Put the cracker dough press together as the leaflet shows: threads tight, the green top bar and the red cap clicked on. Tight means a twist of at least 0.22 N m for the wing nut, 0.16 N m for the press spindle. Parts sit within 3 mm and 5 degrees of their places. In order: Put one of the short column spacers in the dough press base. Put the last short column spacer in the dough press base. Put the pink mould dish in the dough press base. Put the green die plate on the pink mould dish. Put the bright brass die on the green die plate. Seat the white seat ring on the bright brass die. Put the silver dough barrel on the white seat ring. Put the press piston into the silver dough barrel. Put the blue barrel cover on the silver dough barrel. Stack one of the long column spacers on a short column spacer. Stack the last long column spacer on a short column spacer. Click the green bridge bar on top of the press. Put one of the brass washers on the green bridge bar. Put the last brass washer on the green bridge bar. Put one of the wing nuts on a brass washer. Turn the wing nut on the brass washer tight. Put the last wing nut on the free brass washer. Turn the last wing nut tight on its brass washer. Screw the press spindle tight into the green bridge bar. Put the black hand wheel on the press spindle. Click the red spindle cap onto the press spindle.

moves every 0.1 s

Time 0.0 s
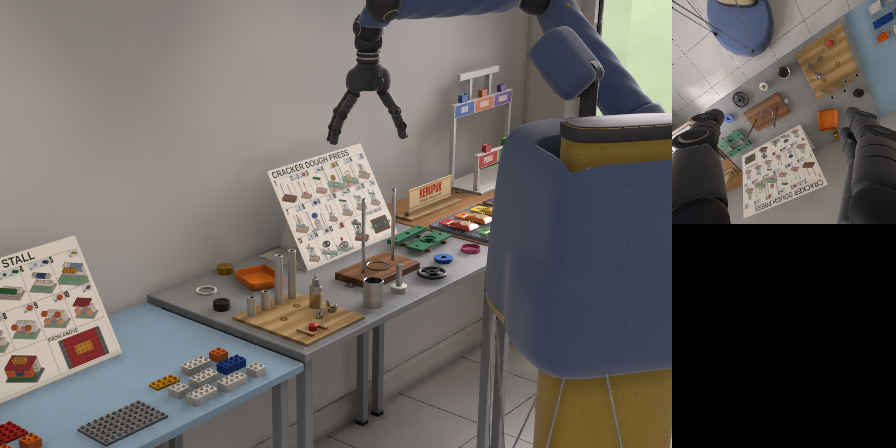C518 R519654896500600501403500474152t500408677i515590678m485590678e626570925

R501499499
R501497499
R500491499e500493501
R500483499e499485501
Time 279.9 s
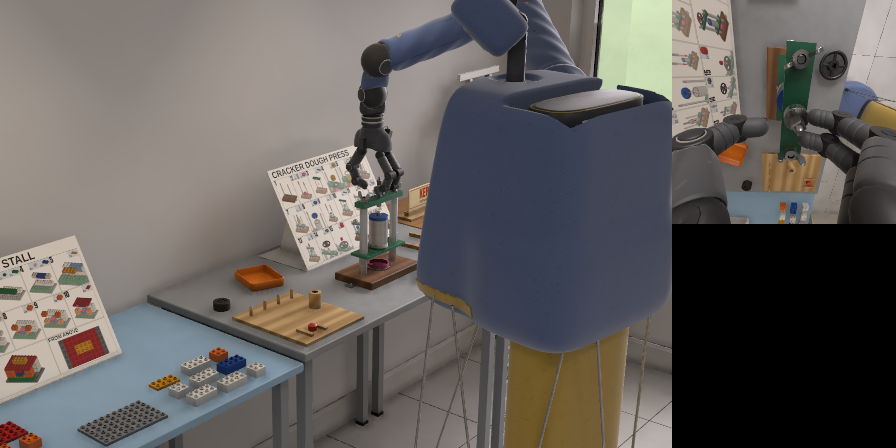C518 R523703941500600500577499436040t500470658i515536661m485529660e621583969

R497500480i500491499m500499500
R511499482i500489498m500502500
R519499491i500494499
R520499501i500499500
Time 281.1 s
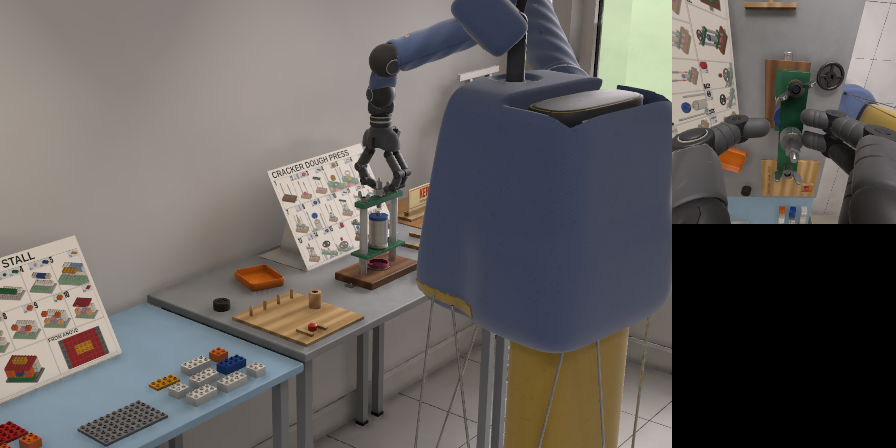C518 R528705947501600499577499436037t500472658i515529660m485535661e629585970

R483499487
R485499486m500491499
R491500491m500490498
Rm500492498
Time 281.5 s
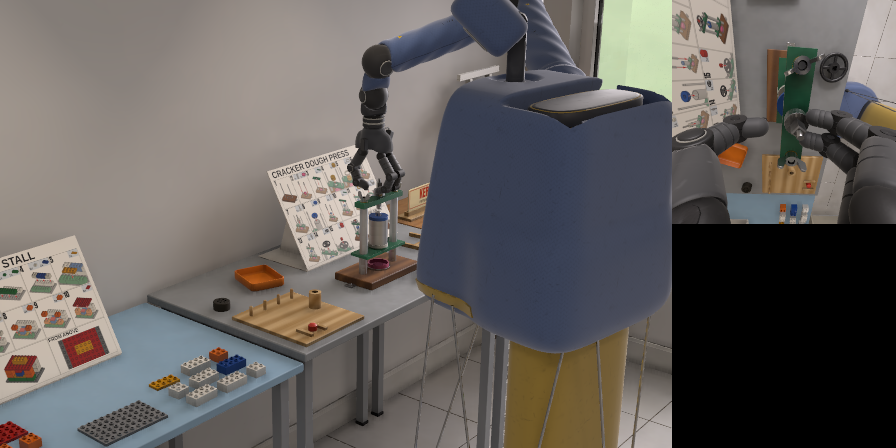C518 R524705942501600500577499436039t500470658i515535661m485529660e623584970

Ri500492499m500494499
R498499498i500491498
Ri500489498
Ri500488498m500498499
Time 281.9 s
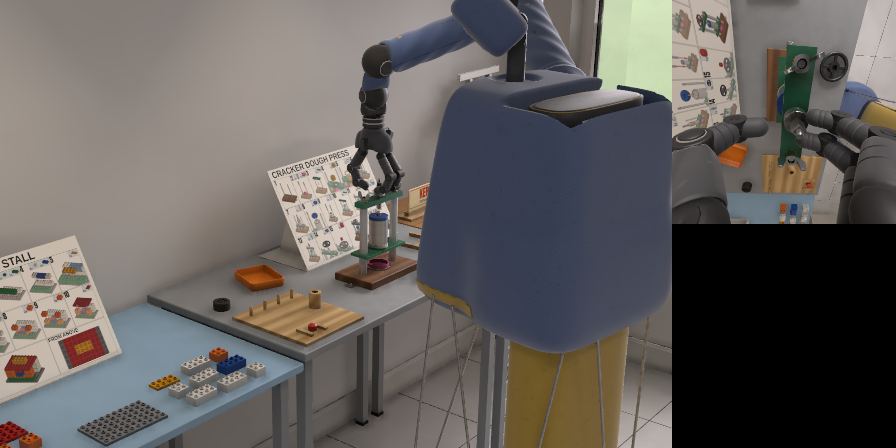C518 R524704942500600500577500436037t500470658i515535661m485526660e622585970

Ri500487498m500499500
R496500497i500486497m500500499
R491501491i500486497m500501500
R488503485i500485496e488499499
R497502481i500483496m500502501
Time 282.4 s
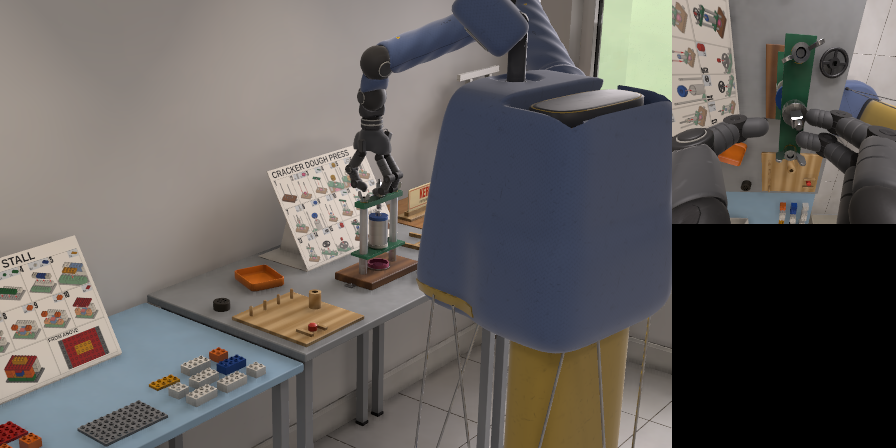C518 R523705940500600500577499436037t500470658i515534661m485526659e619584969

R509501483i500483496m500502501
R518500492500500501500
R520499501i500501500
R518499507i500508502m500501500
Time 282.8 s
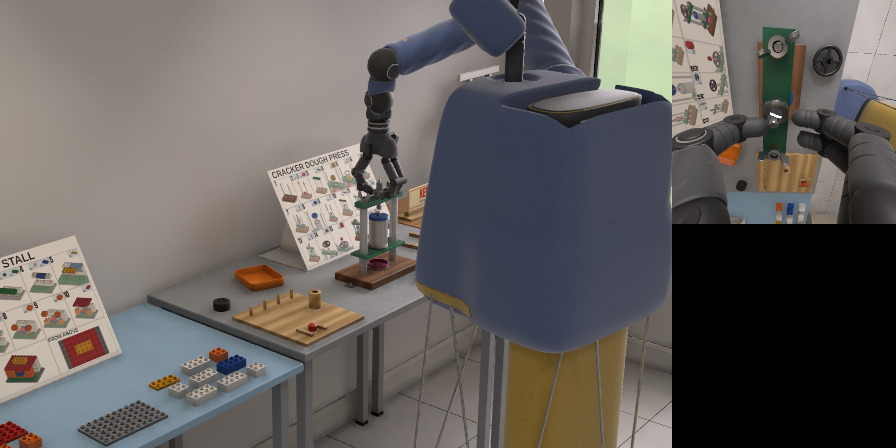C518 R527706936499600500577501436032t500468659i515518657m485528660e625585970

R516500511i500510503
R516501514t500506498
R513501515t500509498i500504501e518503502
R501500517t500509498e505501501
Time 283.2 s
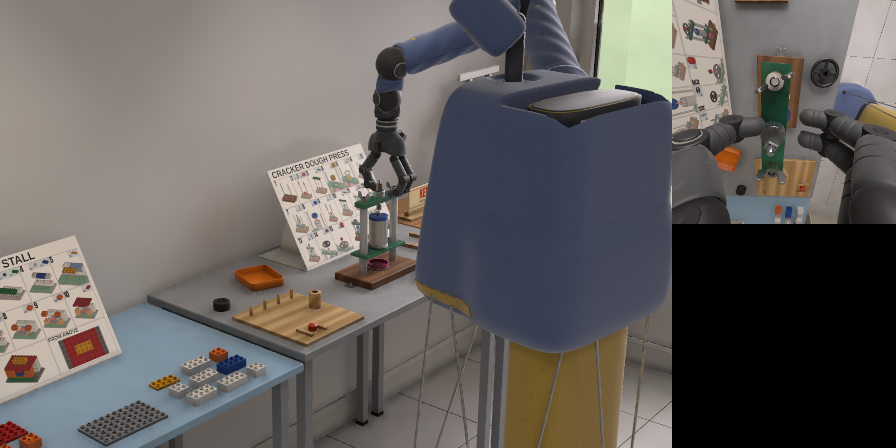C518 R533706943499600500577500436037t500468659i515528660m485528660e633586971

R487499517
R480499506t500499500
R481500494
R483499487
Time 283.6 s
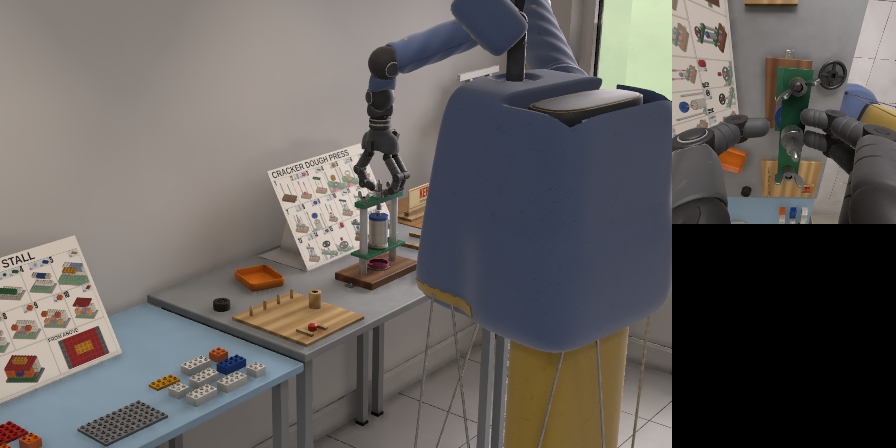C518 R528706946500600499577500436037t500472658i515528660m485535662e627586971

R484499484m500491498
R485499483m500490497
R485499481m500492497e483498497
R494499484i500492497m500498499
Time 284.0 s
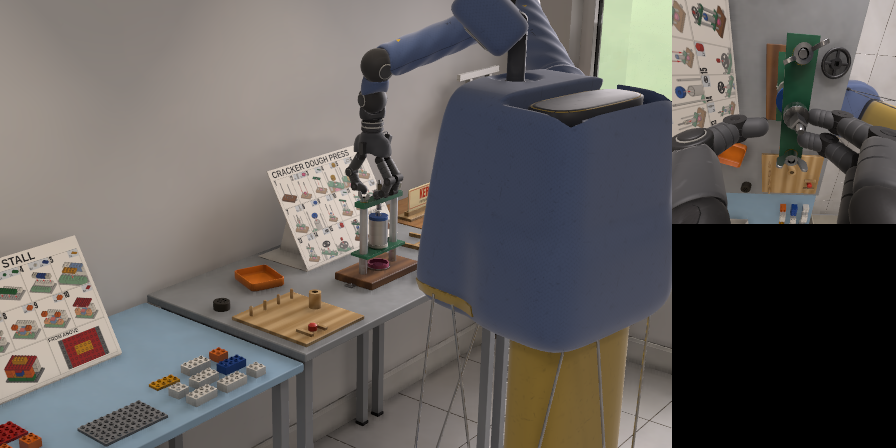C518 R522707939500600500577500436038t500470658i515536662m485527659e619585970

R506498491500499500500t500499500i500499499
R515498503500493500500t500502499i500500501m500499500
R517499512500485500500t500508497i500497498m500495499
R511499509500479500500t500512496i500492496m500491497
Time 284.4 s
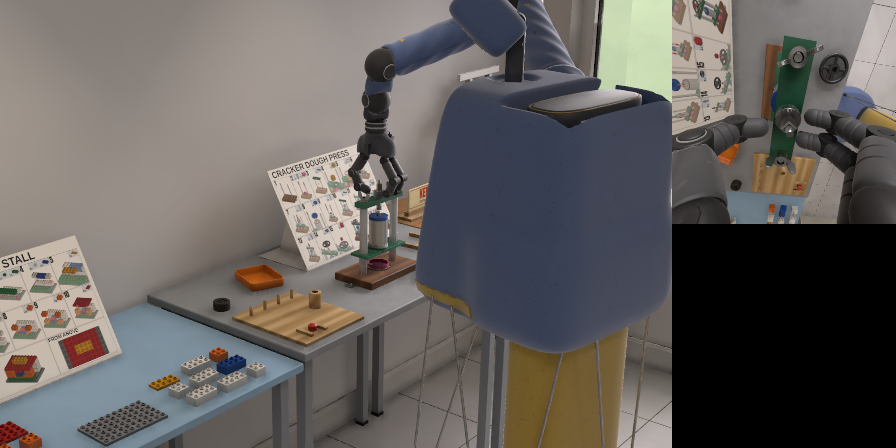C518 R526707940500600500584500445033t500473657i515532661m485525659e624585970

R503499502500475500500t500499501i500500499m500502501e503497499
R499499498500477500500t500496503i500500501m500502502
R499498498500481500500t500493503i500499502m500506503
R500498498500489500500t500497501m500503501
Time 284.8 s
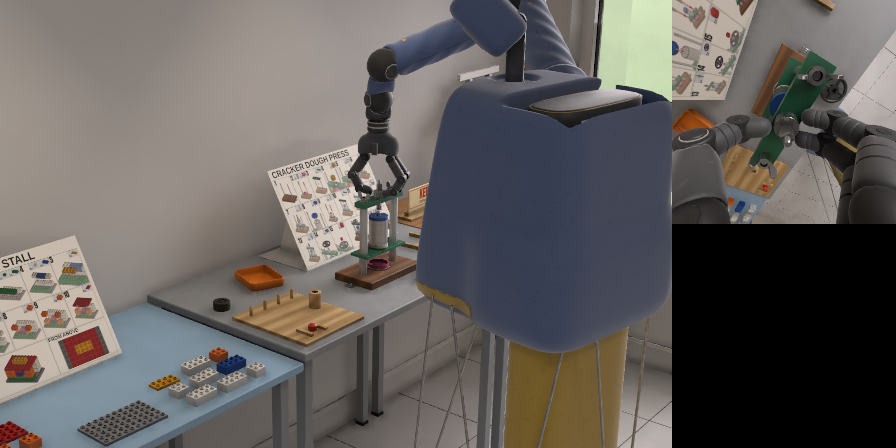C518 R527707941500600500597500476032t500473659i515529660m485525660e625584970

Ri500498500
R500499499
hold
Rt500505500i500496500m500495500
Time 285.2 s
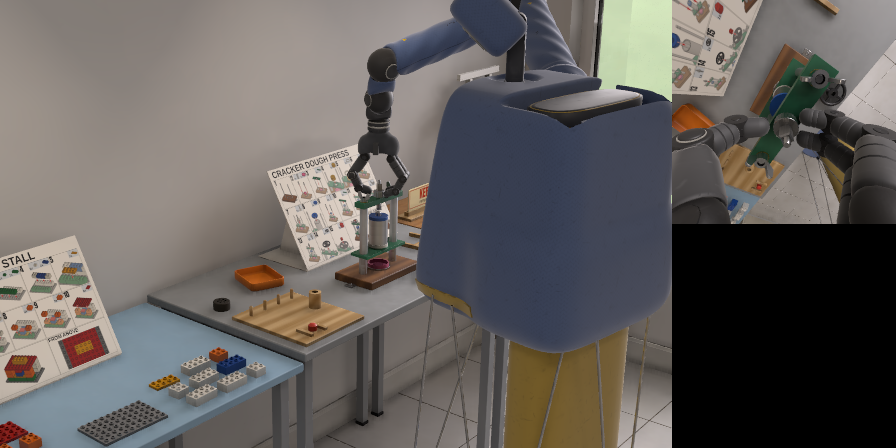C518 R527707941500600500598500479033t500471659i515527660m485527660e625584970

R500499498t500506500i500495500
Ri500495500m500495500
Rt500503500i500495500m500495500
Rt500502500i500495500m500495500
Rt500497500i500499500m500499500
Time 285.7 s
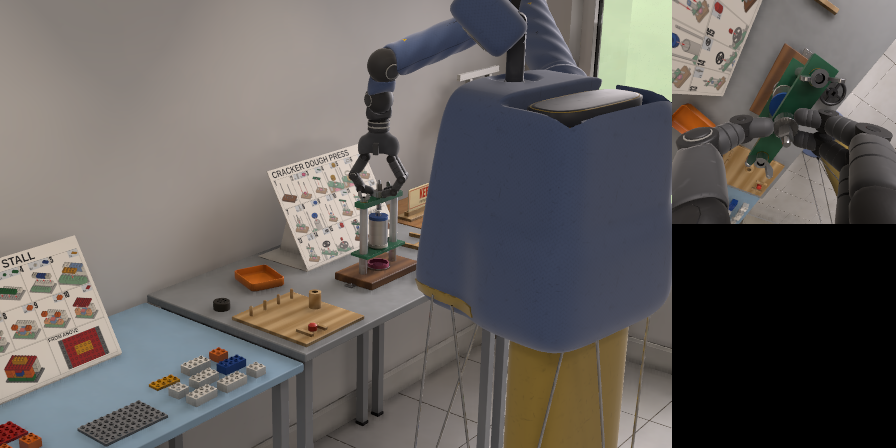C518 R527707941500600500598500479022t500476659i515521660m485520661e625584970

Rt500504497i500496498m500495497
Rt500511493i500491495m500490494
Rt500517491i500486493m500486492
Rt500515492
Rt500516492i500485493m500484493
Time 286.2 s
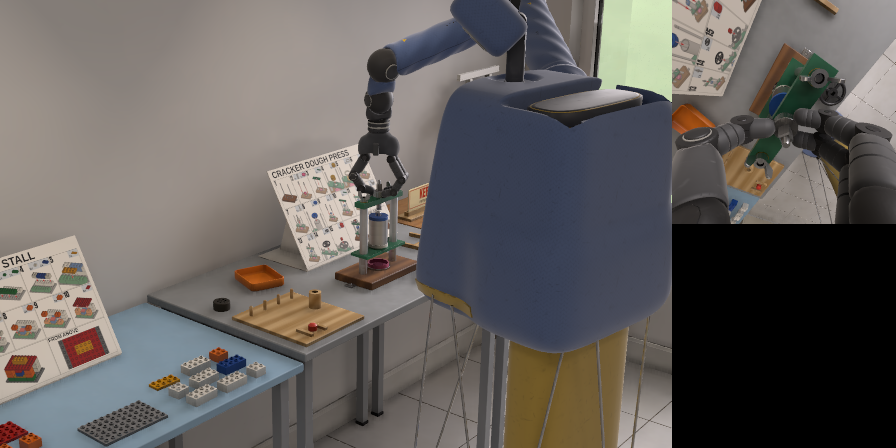C518 R527707941500600500598500479019t500478657i515520660m485520660e625584970

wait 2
R499499498m500484492
hold
R499499499500501501500
R499499499500508501500
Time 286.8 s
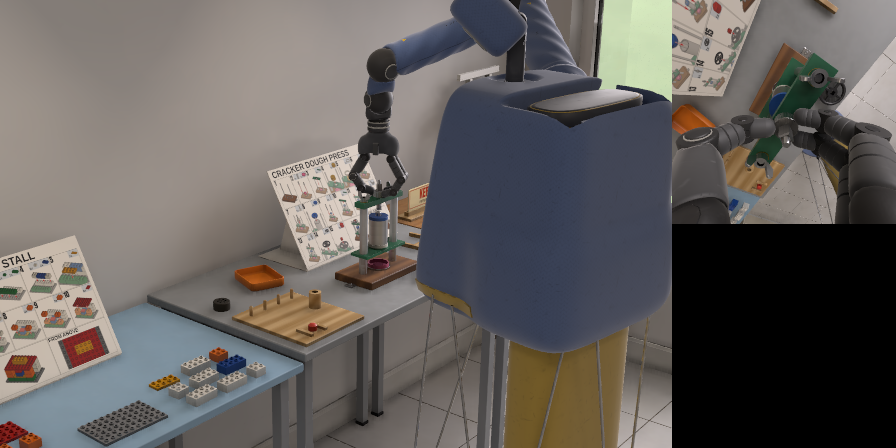C518 R527707941500600499597499477019t500479658i515520660m485520660e625584970

R499499499501514500500
R499499499501517500500
R499499498500518501500e504503501
R499499498500518501500
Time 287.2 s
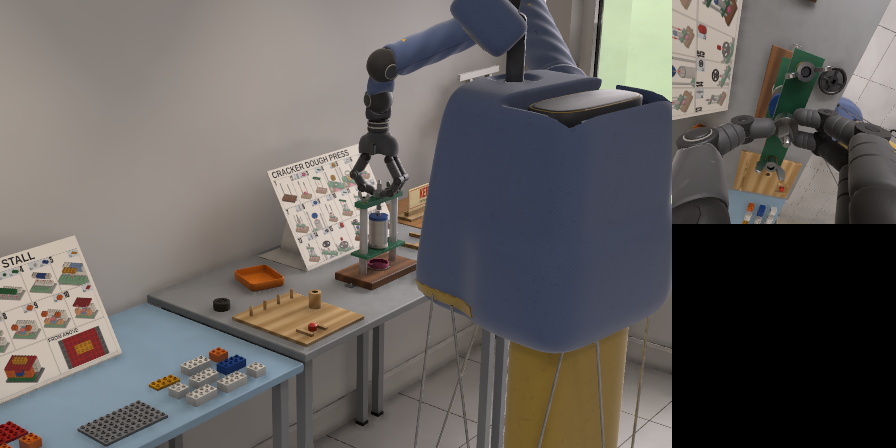C518 R527707941500600499589499454019t500478658i515520660m485520660e625584970

R499499498501517501500
R499499498501513501500
R499499498500509500500
R500499498500498500500
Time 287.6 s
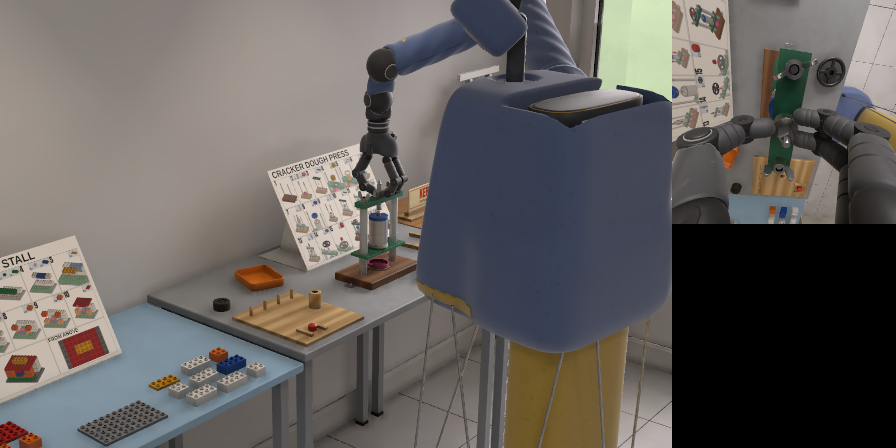C518 R527707941501600500581499441019t500478658i515520660m485520661e625585970

hold
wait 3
Rt500511494i500489494m500488494
Rt500503499i500497499m500496499
Rt500499500i500501500m500501500
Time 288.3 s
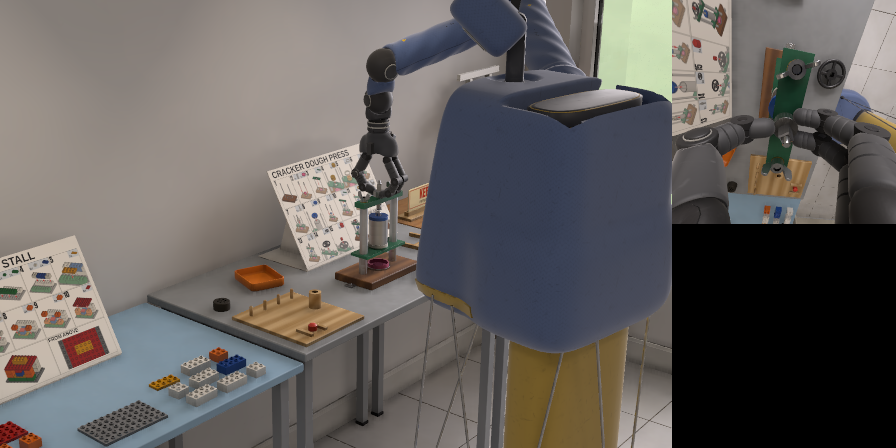C518 R527707941501600499583499445019t500478658i515520660m485520661e625585970

Rt500498500i500503500m500502500
Rt500497500i500504500m500504500
R500498499t500496500i500504500m500504500
R500498499i500503500
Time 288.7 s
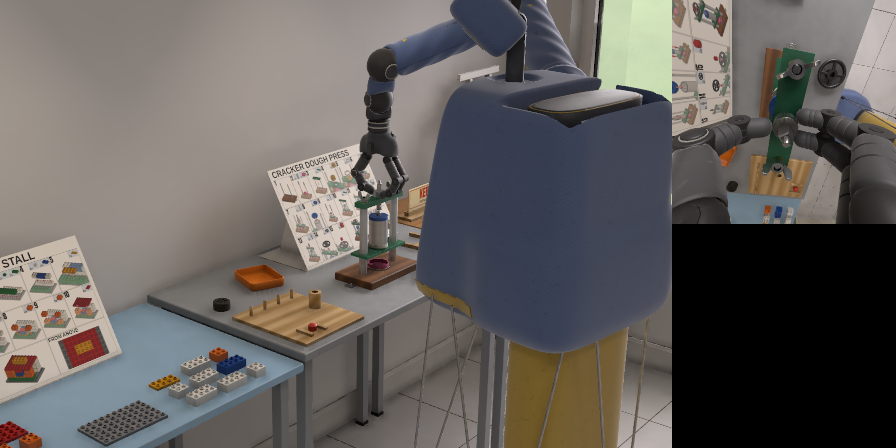C518 R527707941500600500583500444027t500474658i515524660m485524661e625585970

Ri500502500m500503500
hold
hold
Rm500500499
hold
Rt500500501
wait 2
R500498498
R500495498
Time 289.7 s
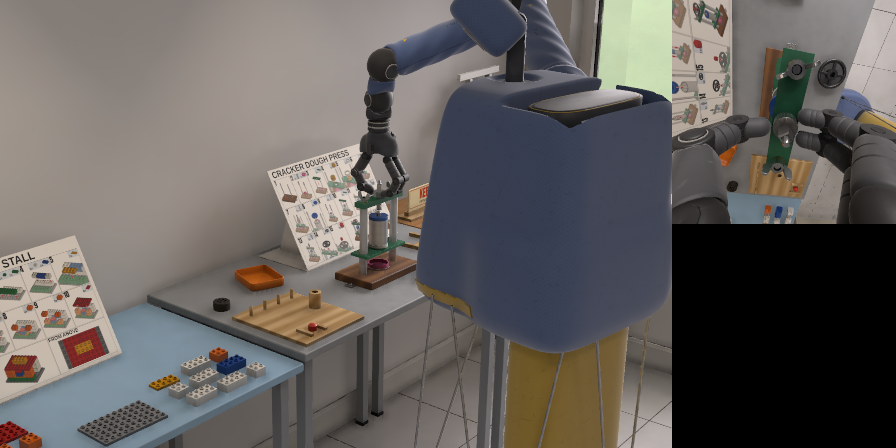C518 R527707941500600500583500444030t500472659i515525661m485526660e625585970

R500486499
R500477499t500495500i500505500m500505500
R501472499t500490503i500514506m500513507e508485494
R506473499500499500500t500486512i500517516m500516517
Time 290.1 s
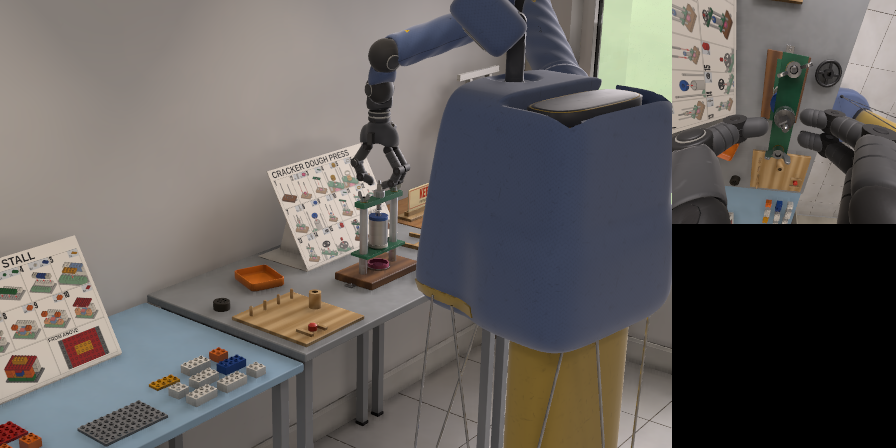C518 R528699941500600500583500444040t500468660i515530662m485531662e628581968

R520479501500496500500t500477517i500525516m500525516
R535489502500493500500t500480513i500518510
R544501498500489500500i500511503m500512503
R547513491500486500500e541513502
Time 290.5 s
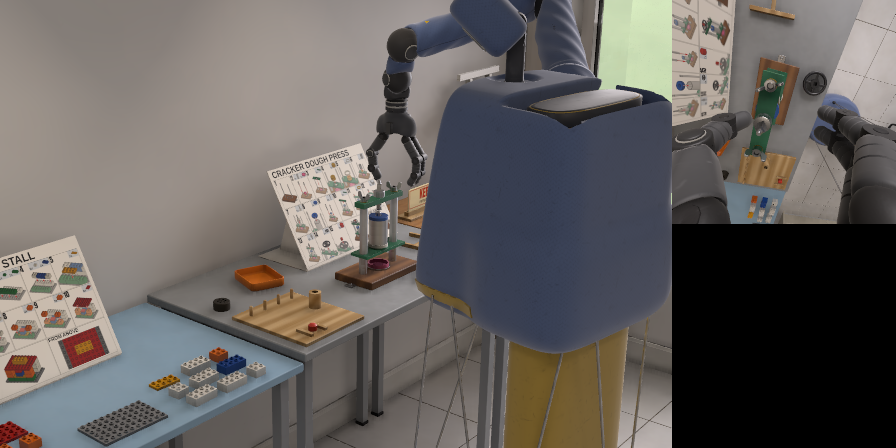C518 R541694942499600500589501454087t500444677i515554678m485555678e643580968

R542525484500484499500i500502500e532517504
R535535480500483499500t500499499e522522506
R527544483500482499500t500499500e514527509
R521549489500482500500e508530510
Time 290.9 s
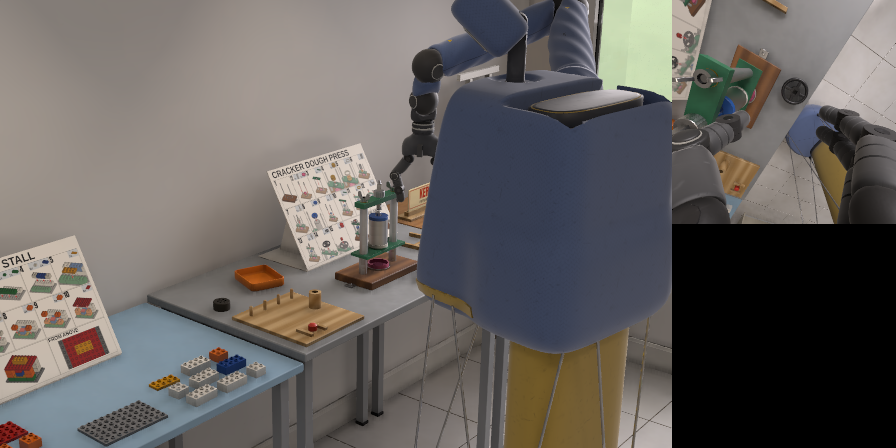C518 R557710935500600500598500478091t500443676i515556678m485556678e653589970

R516552493500482500500e504532511
R512553495500483500500e500534511
R510551497500484500500e500533510
R508545498500486501500
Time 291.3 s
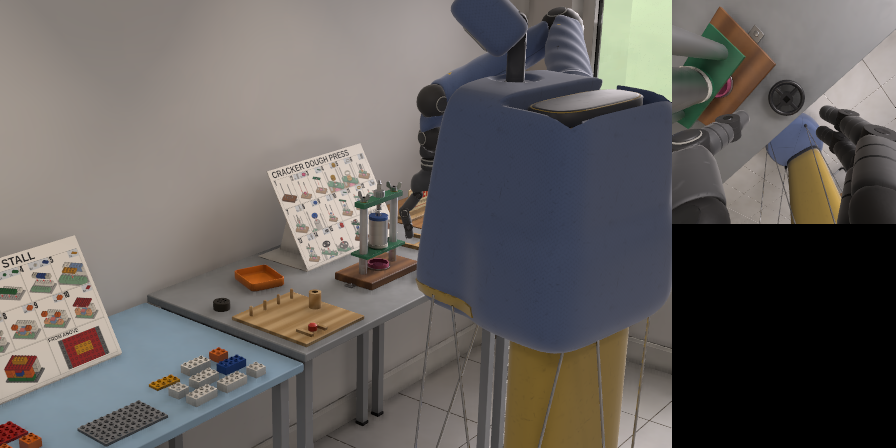C518 R563731934500600500600500502091t500442677i515556678m485557678e651602975

R506534498500490501500e507533507
R504522498500493501500e510532505
R502510498e508520502
hold
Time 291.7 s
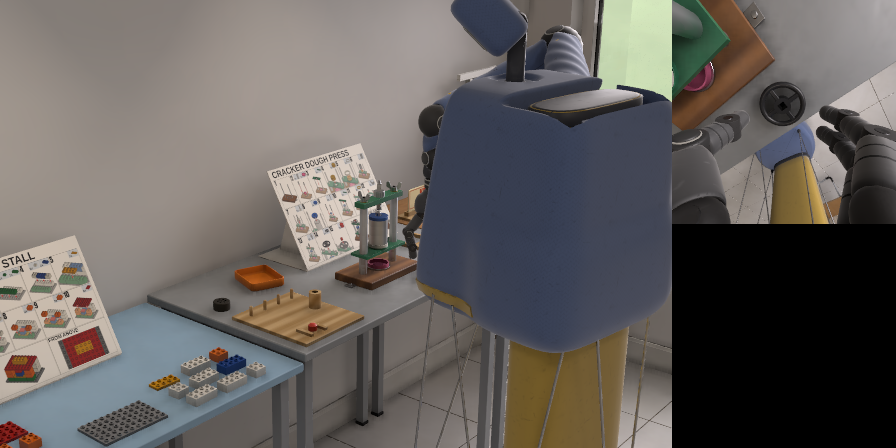C518 R565745934499600499599501516091t500442677i515556678m485557678e653614977

R500498498
hold
R500501499500499500500
R498509500500496500500
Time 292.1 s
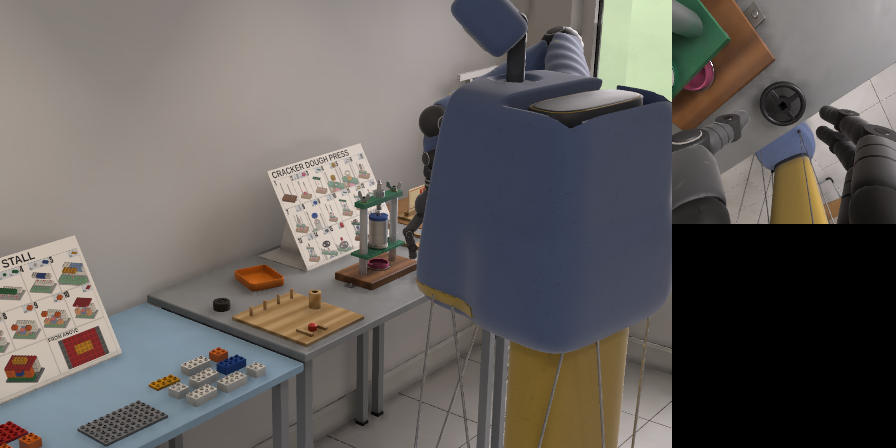C518 R565745934499600500599501517091t500442677i515556678m485557678e653614977

R497517501501494500500
R497522501501494500500
R499523500500496500500t500505500i500495500m500495500e499521503
R500520499500498500500e500522502
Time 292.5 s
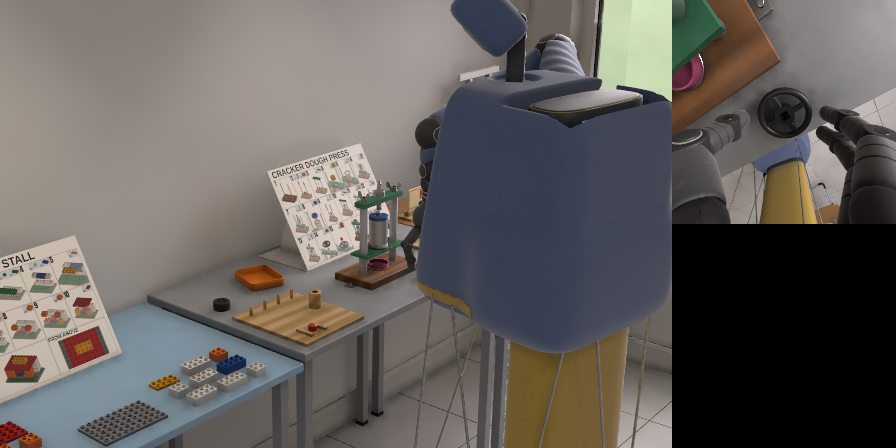C518 R564753934500600500597500524091t500442677i515556678m485556678e649620978

R501515498t500505500i500495500m500495500
R500507499t500505500i500495500m500495500
Rt500505500i500495500m500495500
Rt500505499i500495499m500495499
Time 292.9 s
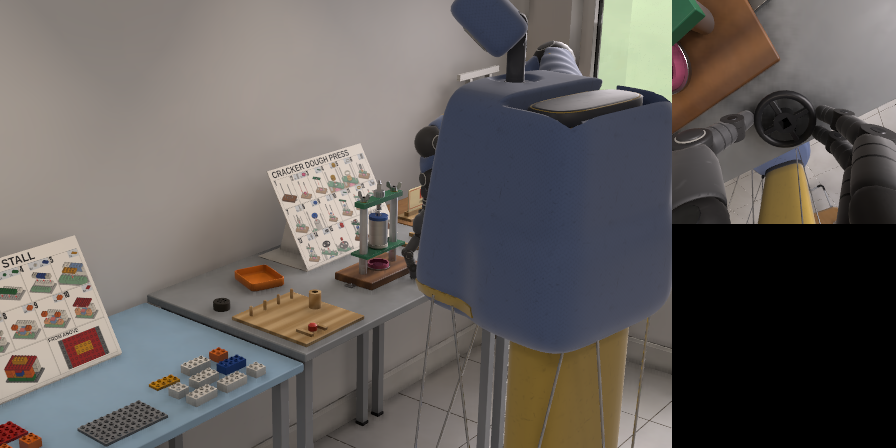C518 R564759935500600500597500525079t500449677i515550678m485550678e649624979

Rt500501500i500499500m500499500
Rt500505500i500497500m500496500
Rt500510499i500493500m500493500
Rt500513498i500491499m500491499
hold
R500496498t500513498i500489499m500489499
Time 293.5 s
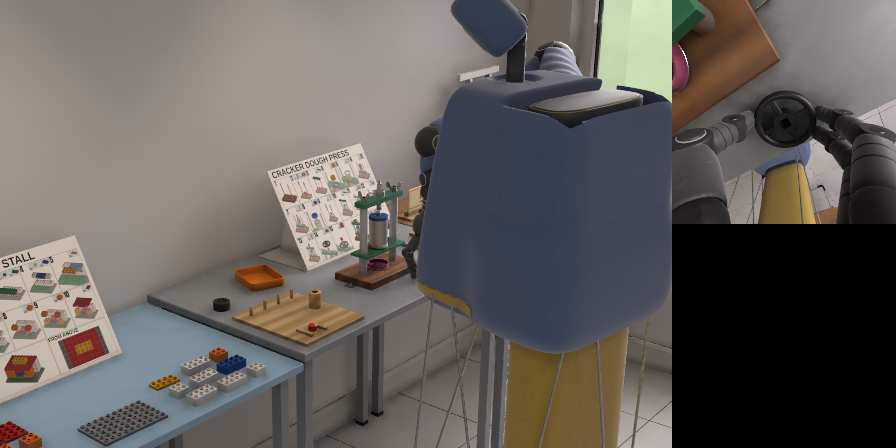C518 R564759935500600500597500525075t500451676i515548678m485549678e649624979

R500487498
R498476498500501500500
R495463496500505500500
R492454492500508500500e501473496
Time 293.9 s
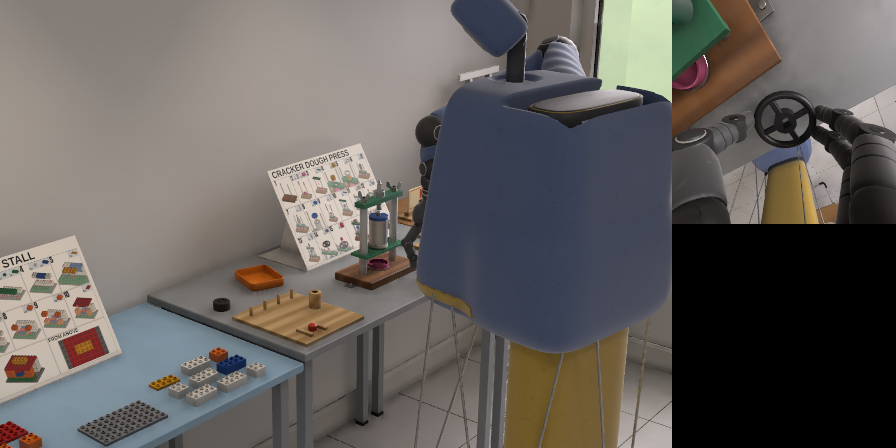C518 R563749934499600500598501522075t500451676i515548678m485549678e651619978

R487448489500511499500e493468496
R483446486500514499500e488468495
R481446486500515499500e488468494
R481446487500515499500e488467493
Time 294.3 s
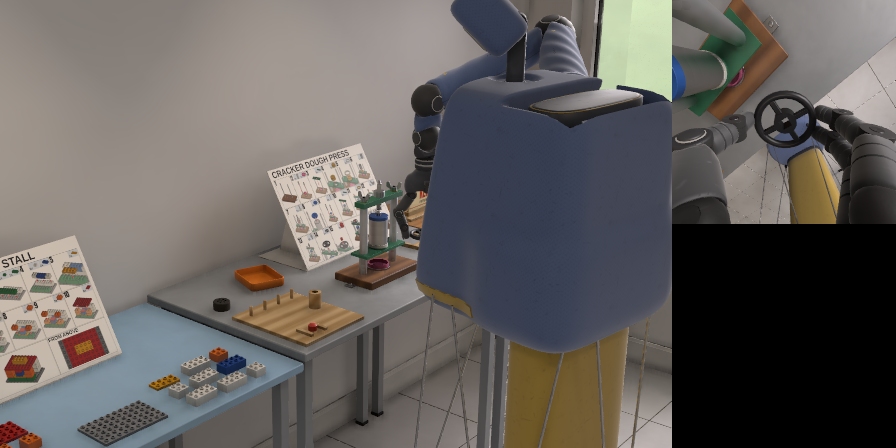C518 R557726929499600500600501503075t500451676i515548678m485549678e646604976

R480447488500516499500e489467493
R476448489500517499500e485467492
R472450492500518499500e483471492
R468454497500519499500e482470491
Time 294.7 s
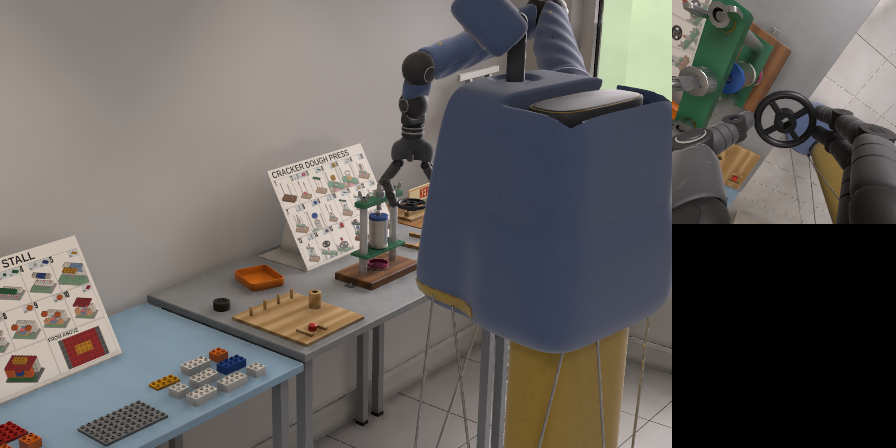C518 R547704925499600501597501477075t500451676i515548678m485549678e639589972

R465459505499519500500e481461484
R463465512500519500500e481455480
R466475520500519500500e482467484
R470484524500518500500e485486493
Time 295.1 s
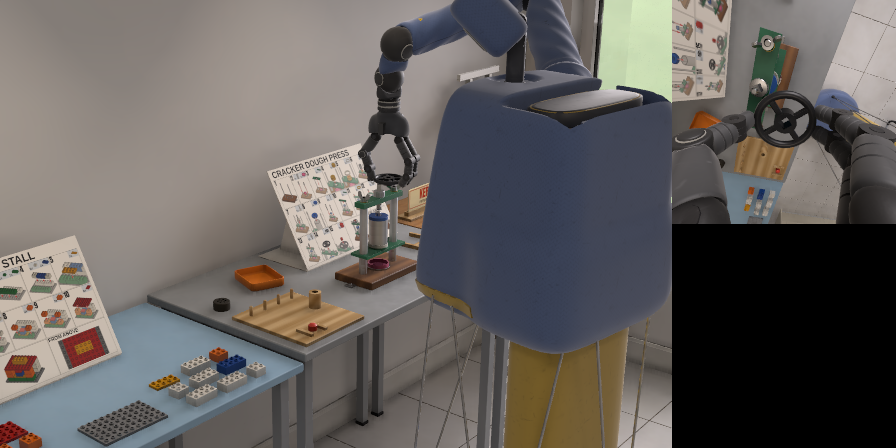C518 R533690928500600500588500453075t500451676i515548678m485549678e629572964

R478493522500514500500e490499499
R486498515501508501500
R494499507501504501500
hold
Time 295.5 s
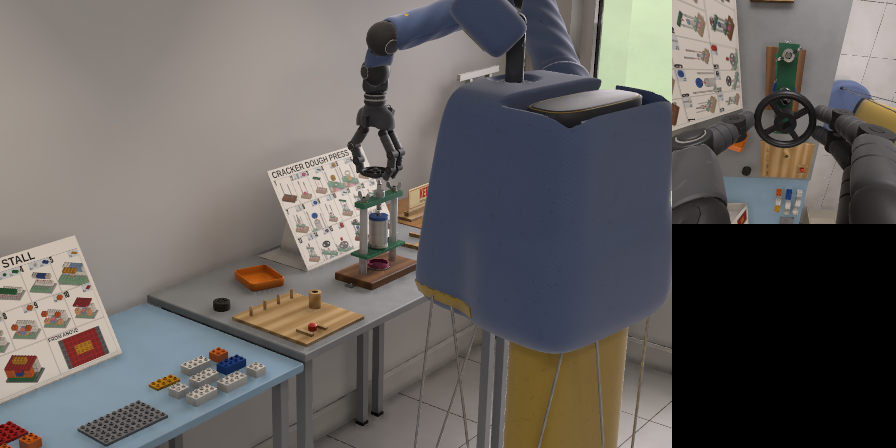C518 R525688937500600500578500437075t500451676i515548678m485549678e626571964

hold
hold
hold
R501500501500499500500
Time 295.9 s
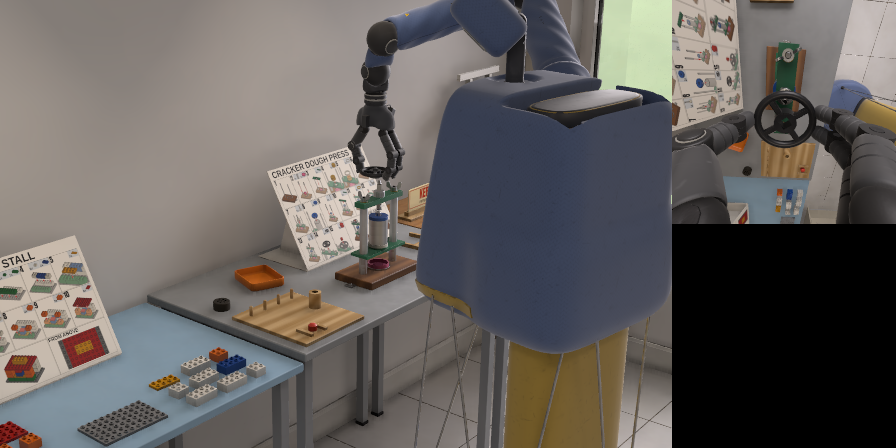C518 R525688937499600500578500437075t500451676i515548678m485549678e626571964

R502500502
R503500503500499500500
R503500503
R503500503499499500500
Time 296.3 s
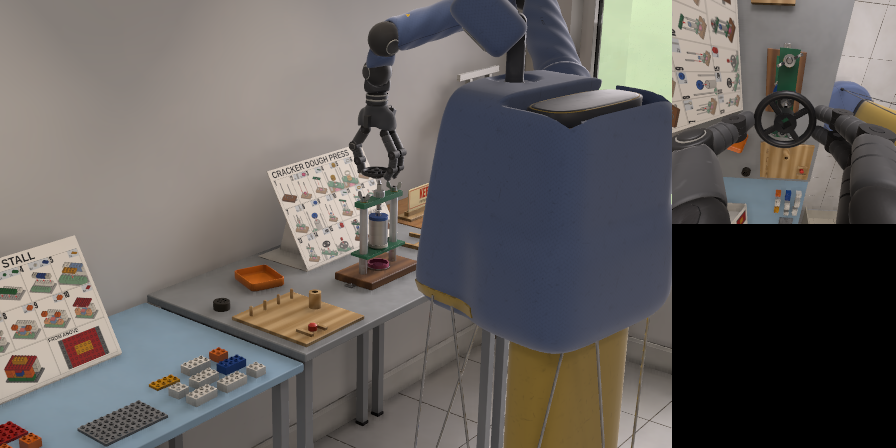C518 R526688939499600500579500438075t500451676i515548678m485549678e628572964

R503501502
R503501502500499499500
R502501502500498499500
R501500501500499500500
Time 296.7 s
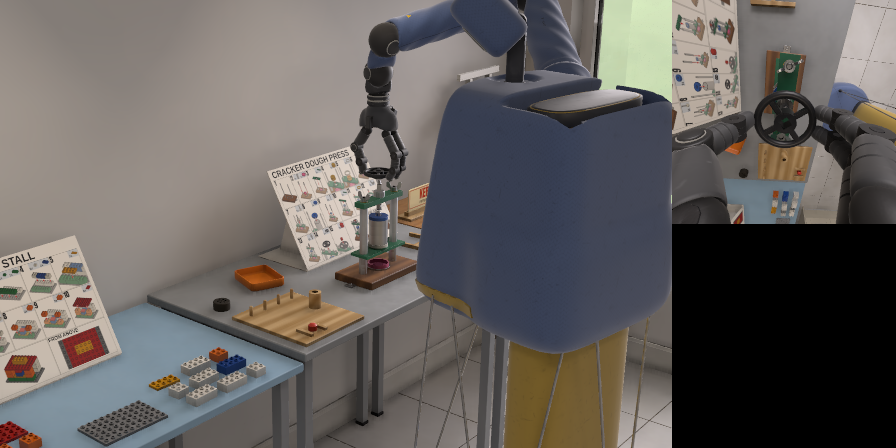C518 R527689941500600499580499440075t500451676i515548678m485549678e629573965

R501500500
R501501500
R500503499
R500503498
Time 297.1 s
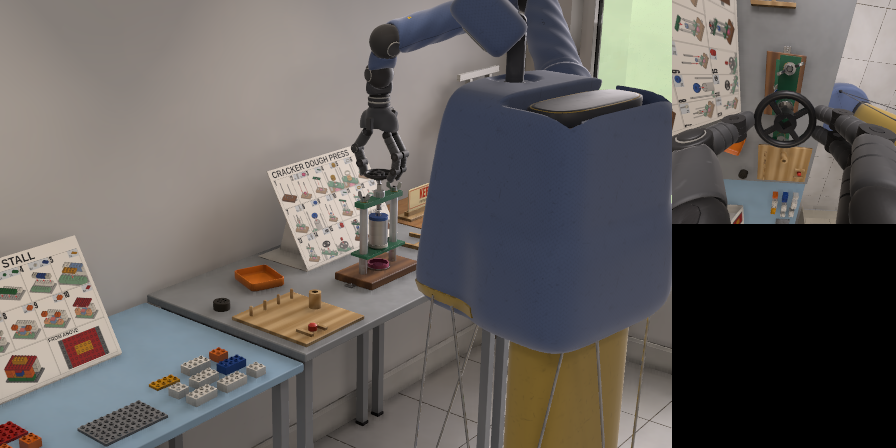C518 R527691941500600499580499440075t500451676i515548678m485549678e629574965

R500503498
R500503498
R500504498
R500504499
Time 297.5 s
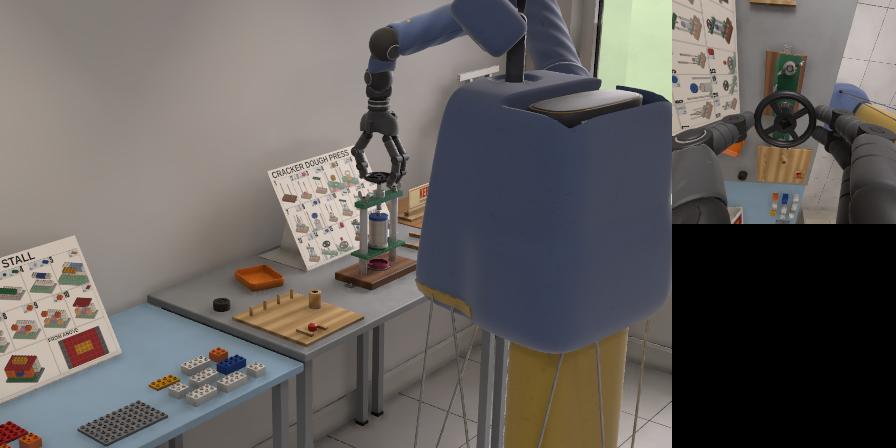C518 R527693941500600499580499440075t500451676i515548678m485549678e629575966

R500504499
R500503498
R500503498
R500504498
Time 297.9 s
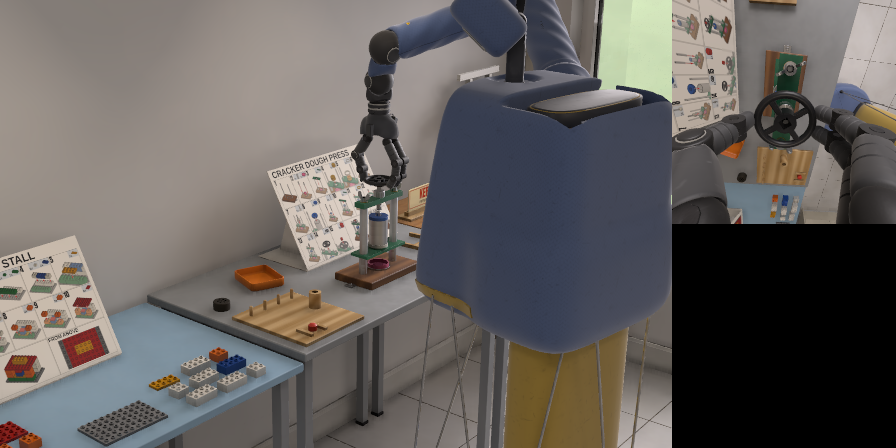C518 R527695941500600499580499440075t500451676i515548678m485549678e628577967

R500504498
R500504499
R500503499
R500503498e499502501
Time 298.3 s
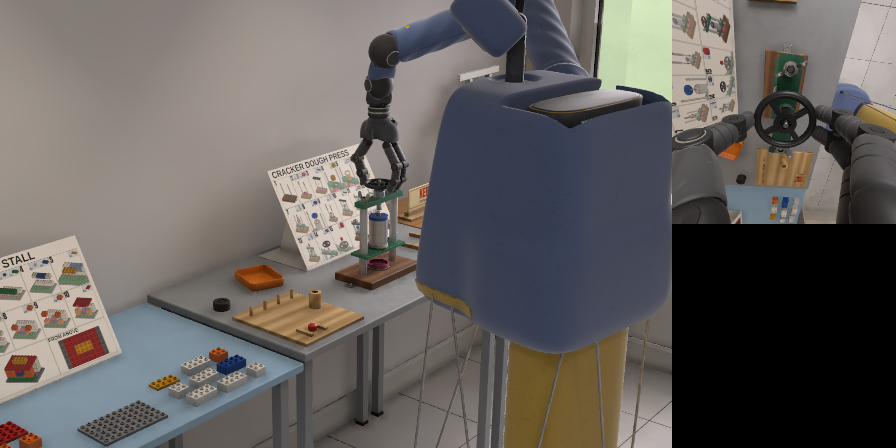C518 R527698941500600499580499440075t500451676i515548678m485549678e628578967

R500504498e499502501
hold
R500499499
hold
hold
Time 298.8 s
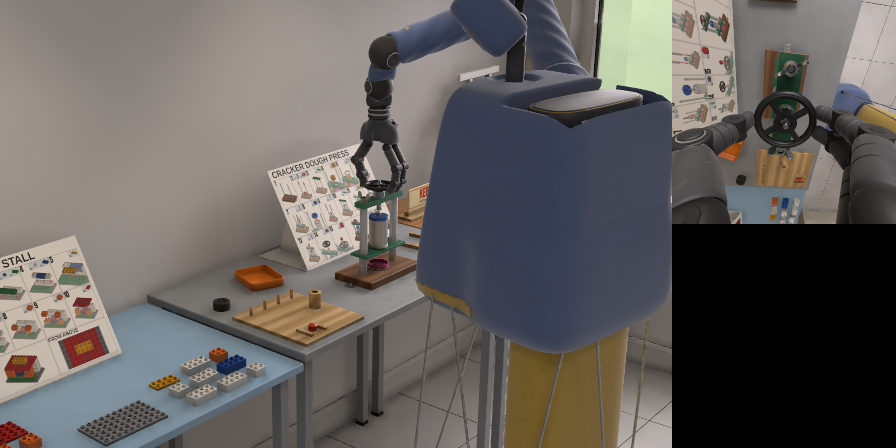C518 R527698941500600499580499440075t500451676i515548678m485549678e627578967

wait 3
Rt500512499i500490499
Rt500505500i500495500m500495500
Rt500500501i500501500m500501500
Rt500498500i500502500m500502500
Rt500497500i500503500m500503500
Rt500496500i500504500m500503500
R500498498t500494500i500505500m500505500
Rt500496500i500503500m500503500
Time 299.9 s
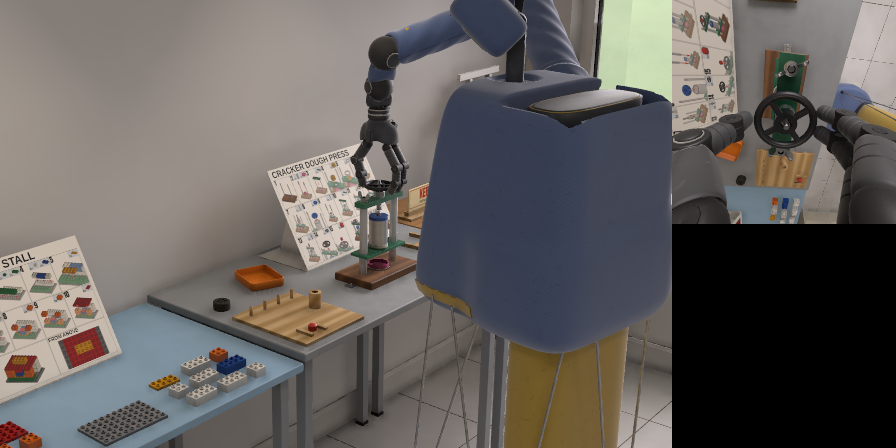C518 R527699941500600499580499440085t500446677i515553678m485553678e627578967

hold
hold
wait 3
R500492499
R500482499t500501500i500499500m500499500
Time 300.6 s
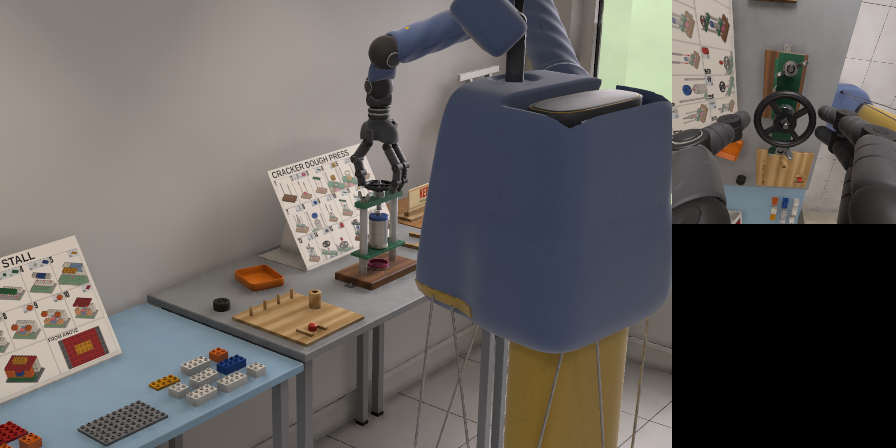C518 R527697941500600499580499440088t500444676i515554678m485555678e628577967

R497477494t500509498i500491497m500491498
R493480488t500512494i500488493m500488494
R486490478t500512491i500487490m500488491
R479501465500501499500t500511487i500486485m500486484e468496496
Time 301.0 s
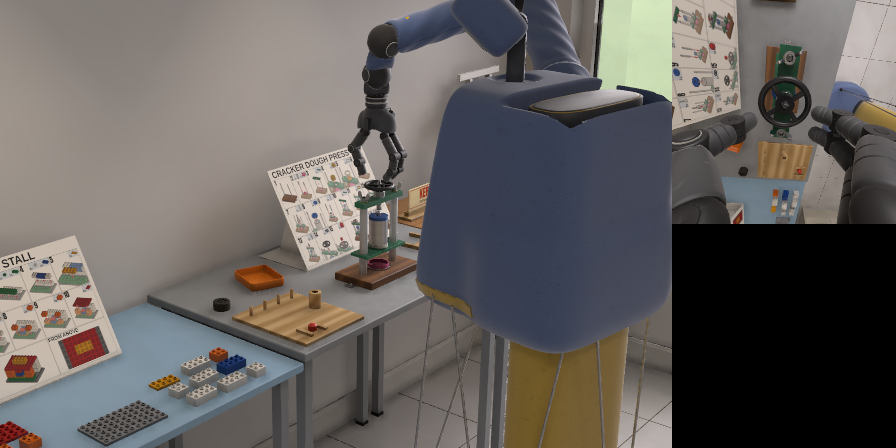C518 R524690936500600499580499440064t500456671i515542671m485543672e625574965

R475512456500502499500t500512488i500488489m500488488e458500496
R476520452499502499500i500490493m500489492e457507498
R478526452499503499500t500505496i500491498m500491498e455514499
R479529451500503500500t500503498i500494499m500494499e453517498
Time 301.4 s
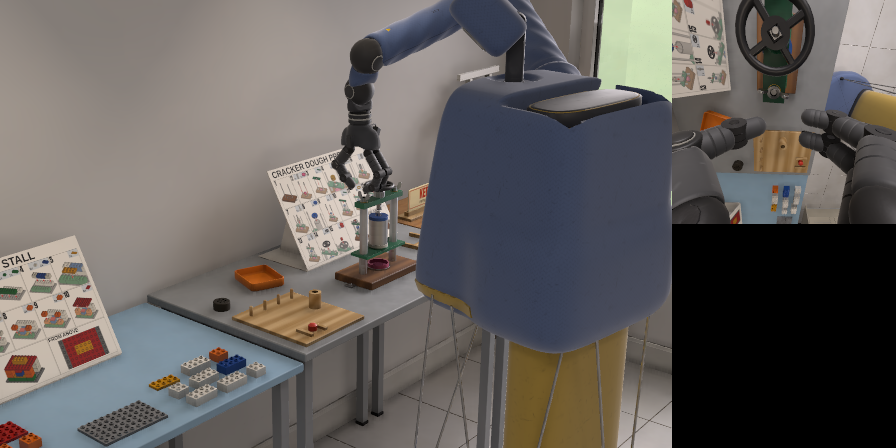C518 R514699917502600498577498437038t500468659i515528660m485528660e604575963

R481531451500503500500t500503500i500495500m500495500e452519496
R481531451499503500500t500506500i500497500m500496500e452521494
R481532450499503500500t500502500i500501500m500500499e451523492
R482532451500503500500t500503499i500499499m500499499e450524489
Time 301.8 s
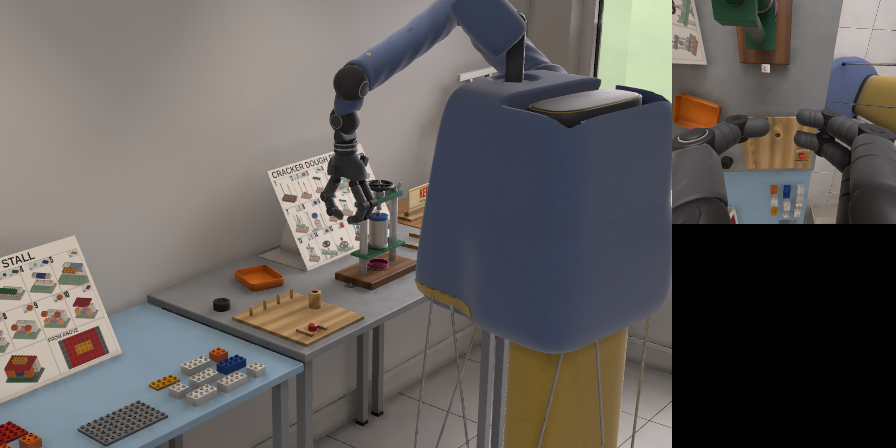C518 R505713895503600498574497433028t500472658i515524660m485523660e580583959

R481532451500504501500t500503500i500499500m500499500e451526487
R481532451499504501500t500501500i500498500e451528484
R482532451499503500500t500503499i500496499m500496499e451528481
R482532452500503500500t500501500i500499500m500499500e452529479
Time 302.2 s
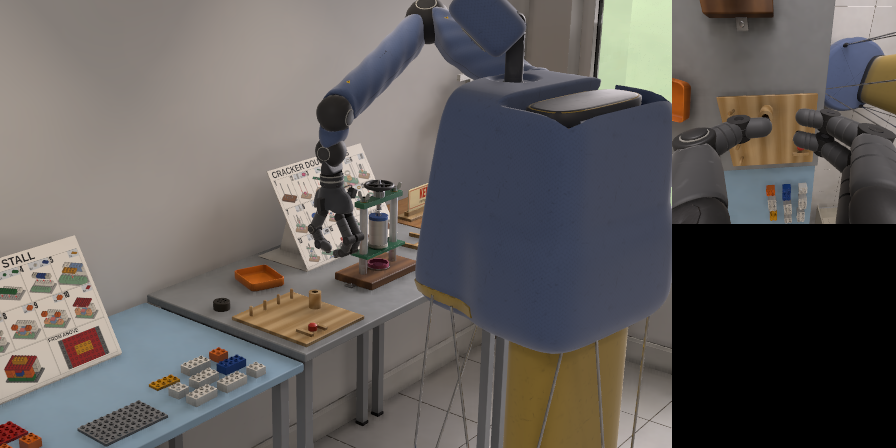C518 R497728874503600497571496429025t500474658i515522660m485522660e557593950

R482532451500503501500t500504499i500498499m500498499e454532477
R482532451500504501500t500501501i500501501m500501501e456533475
R483531452499504500500e458530471
R483528455499503500500t500499501e463528472
